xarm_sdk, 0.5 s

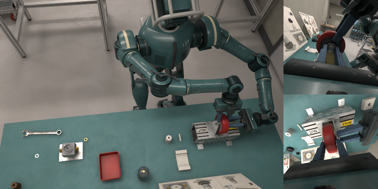R 482 151 201, 34 -4 -94, 14 99 1, 36. L 497 188 166, -12 -99 2, -99 12 0, 24. Base. Camera 778 -345 1204, -45 14 -88, 25 97 2
right.set_servo_cartesian([481.7, 151.4, 200.5, 179.4, 20.1, 171.9])
right.set_gripper_position(274)
left.set_servo_cartesian([497.2, 187.6, 165.8, -1.8, -88.7, 84.8])
left.set_gripper_position(186)
base.move(0.0, 0.0, 0.0)

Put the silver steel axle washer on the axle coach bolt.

right.set_servo_cartesian([479.7, 151.3, 205.5, 179.4, 20.1, 171.9])
right.set_gripper_position(338)
left.set_servo_cartesian([497.2, 187.8, 166.0, -1.0, -88.6, 83.9])
left.set_gripper_position(233)
